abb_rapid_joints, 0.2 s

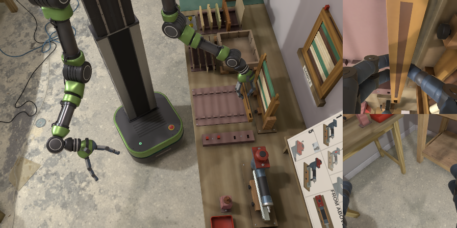R joints 43 6 74 62 -106 7, 516 -347 186, 74 37 -56, 41 -91 -6, 126, tips 0 -75 146, 12 74 147, -12 74 147. L joints 41 0 72 10 -25 -152, 476 470 65, 44 -20 -88, 42 91 0, 14, tips 0 15 145, 12 -16 146, -12 -16 147. Torso joints 841. Base. Camera 1074 -216 1395, -46 18 -87, 48 88 -7
T_ROB_R: MoveAbsJ [42.5,5.5,74.0,61.8,-106.4,6.6], vmax, fine, tool0;
T_ROB_R: g_MoveTo 126.1;
T_ROB_R: Set_thumb [0.0,-74.8,145.6];
T_ROB_R: Set_index [11.5,73.6,146.7];
T_ROB_R: Set_middle [-11.5,73.6,146.7];
T_ROB_L: MoveAbsJ [40.9,0.1,72.1,9.7,-24.9,-151.8], vmax, fine, tool0;
T_ROB_L: g_MoveTo 13.9;
T_ROB_L: Set_thumb [0.0,14.8,144.7];
T_ROB_L: Set_index [11.5,-16.2,146.2];
T_ROB_L: Set_middle [-11.5,-16.2,146.7];
Set_torso [841.5];
Set_base [0.0,0.0,0.0];

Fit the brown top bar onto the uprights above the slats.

T_ROB_L: MoveAbsJ [40.3,-3.1,87.2,6.1,-36.7,-147.5], vmax, fine, tool0;
T_ROB_L: g_MoveTo 0.0;
T_ROB_L: Set_thumb [0.0,-6.7,134.3];
T_ROB_L: Set_index [11.5,0.5,138.7];
T_ROB_L: Set_middle [-11.5,3.5,138.8];
Set_base [0.0,-0.1,0.0];
